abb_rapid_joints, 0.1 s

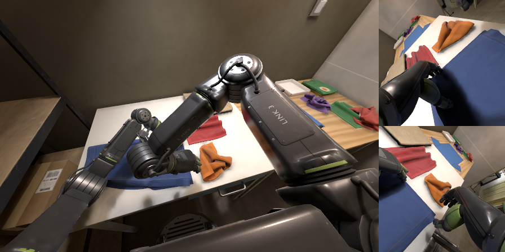R joints 102 -1 -111 117 -84 103 7, 302 -39 916, 0 0 -100, 32 -95 0, 48, tips 15 15 124, 21 78 125, 4 79 125, -13 79 121, -28 81 109. L joints 47 11 -44 75 70 -83 -57, 483 -4 824, -1 0 -100, 13 99 0, 88, tips 15 5 124, 21 -98 125, 4 -98 125, -13 -99 122, -27 -96 106. Torso joints 415. Base. Head -12 48. Camera 100 -16 1383, 65 -14 -75, -22 -98 0
T_ROB_R: MoveAbsJ [101.7,-1.1,-110.9,117.2,-84.2,102.6,7.0], vmax, fine, tool0;
T_ROB_R: g_MoveTo 48.4;
T_ROB_R: Set_thumb [15.2,15.1,124.3];
T_ROB_R: Set_index [20.9,78.5,125.0];
T_ROB_R: Set_middle [3.7,78.7,125.2];
T_ROB_R: Set_ring [-12.7,79.1,121.5];
T_ROB_R: Set_little [-27.9,80.8,108.7];
T_ROB_L: MoveAbsJ [46.6,11.2,-44.4,74.5,69.6,-83.4,-56.5], vmax, fine, tool0;
T_ROB_L: g_MoveTo 87.6;
T_ROB_L: Set_thumb [14.7,4.7,124.4];
T_ROB_L: Set_index [21.4,-98.1,125.4];
T_ROB_L: Set_middle [3.8,-97.8,125.3];
T_ROB_L: Set_ring [-12.7,-99.1,122.0];
T_ROB_L: Set_little [-27.4,-96.3,106.4];
Set_torso [415.4];
Set_base [0.0,0.0,0.0];
Set_head [-12.4,48.1];

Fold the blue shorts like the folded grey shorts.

T_ROB_R: g_MoveTo 48.3;
T_ROB_R: Set_thumb [15.1,15.4,124.2];
T_ROB_R: Set_index [20.9,78.3,124.9];
T_ROB_R: Set_middle [3.7,78.6,125.2];
T_ROB_R: Set_ring [-12.7,78.9,121.4];
T_ROB_L: MoveAbsJ [47.7,10.5,-44.3,71.7,69.8,-83.2,-58.1], vmax, fine, tool0;
T_ROB_L: Set_thumb [14.7,4.4,124.5];
T_ROB_L: Set_middle [3.8,-97.4,125.3];
T_ROB_L: Set_ring [-12.7,-98.5,121.9];
T_ROB_L: Set_little [-27.6,-98.1,105.1];
